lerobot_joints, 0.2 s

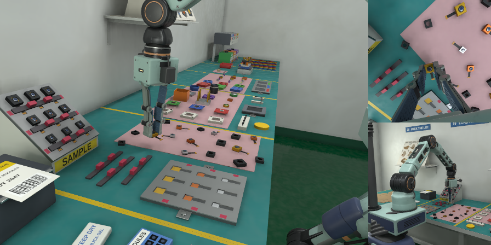R joints -12 47 -7 82 7 52 26, 610 76 57, 1 1 -100, -40 -92 -1, 20. Torso joints 308. Base. Camera 330 708 330, 28 -90 -34, -94 -32 8
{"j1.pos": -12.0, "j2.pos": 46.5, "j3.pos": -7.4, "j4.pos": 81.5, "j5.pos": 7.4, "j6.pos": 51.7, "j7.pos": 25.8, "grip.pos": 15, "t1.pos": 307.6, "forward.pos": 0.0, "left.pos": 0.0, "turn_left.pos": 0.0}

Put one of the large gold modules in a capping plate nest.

{"j1.pos": -16.8, "j2.pos": 43.9, "j3.pos": -6.0, "j4.pos": 86.4, "j5.pos": 5.9, "j6.pos": 49.4, "j7.pos": 25.7, "grip.pos": 11, "t1.pos": 307.6, "forward.pos": -0.1, "left.pos": 0.0, "turn_left.pos": 0.0}
